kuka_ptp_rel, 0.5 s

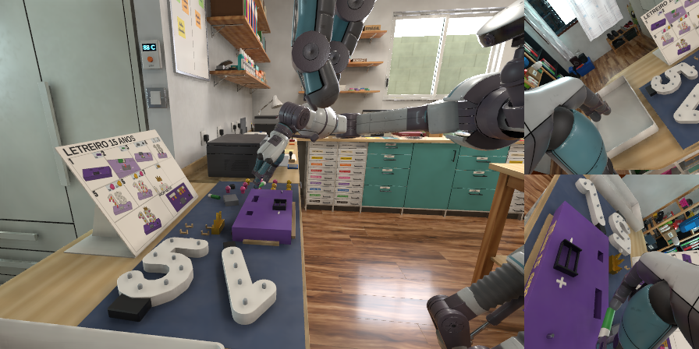R joints 107 46 -74 107 69 -58 -11, 787 -88 104, 34 -13 -93, 40 92 2, 28, tips 21 24 153, 23 89 155, 9 56 79. L joints 48 98 10 109 94 -78 20, 596 546 370, 0 0 -100, -100 0 0, 119, tips 21 14 152, 30 -130 154, 6 -130 154. Torso joints 387. Base. Camera 683 716 354, 12 -96 -27, -99 -13 0

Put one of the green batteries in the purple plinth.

R: PTP_REL {A1 -1.14, A2 -4.50, A3 0.09, A4 2.37, A5 10.73, A6 0.57, A7 -17.48}
R: GRIP(12.7)
L: PTP_REL {A1 -0.24, A2 0.29, A3 0.14, A4 0.17, A5 0.12, A6 0.18, A7 0.20}
